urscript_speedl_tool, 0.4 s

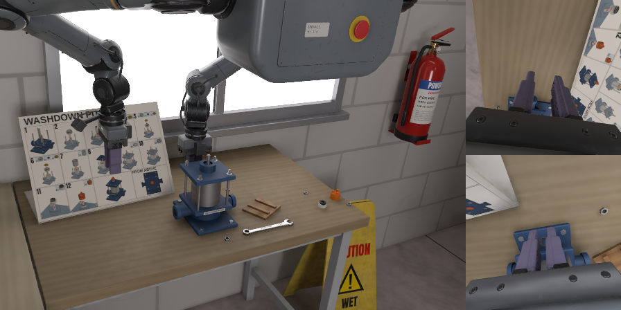R -65 699 1347, 0 100 0, 88 0 48, 14. L -263 582 1121, 0 100 0, -48 0 88, 28. Base. Camera 1570, 4 42 91, 100 -9 0

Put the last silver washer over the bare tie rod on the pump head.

speedl(in_tool([-0.023, -0.016, -0.168, 0.00, -0.01, 0.12]), a=5) # right
rq_move(224) # right
speedl(in_tool([0.000, 0.000, 0.000, 0.00, 0.00, 0.00]), a=5) # left
rq_move(179) # left
set_base([0.000, 0.000, 0.000])
